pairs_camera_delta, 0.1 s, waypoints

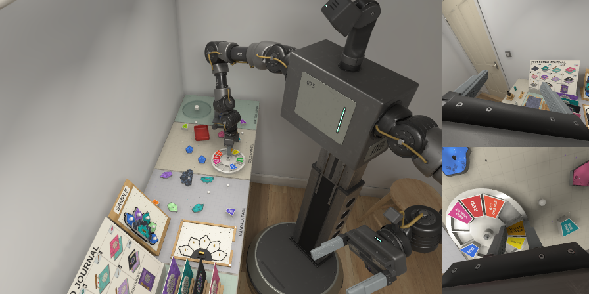R 46 16 1684, 0 73 69, 16 -68 72, 36. L 220 243 631, -92 36 -16, -27 -27 92, 110. Base. Camera 1199, 0 -73 -69

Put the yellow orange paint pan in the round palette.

R: position x=+0 y=+0 z=+0 rotation rx=+0.2 ry=+0.0 rz=+0.1 grip=+16 | L: position x=+0 y=+0 z=+0 | base forward=+0 left=+0 turn_left=-0.1
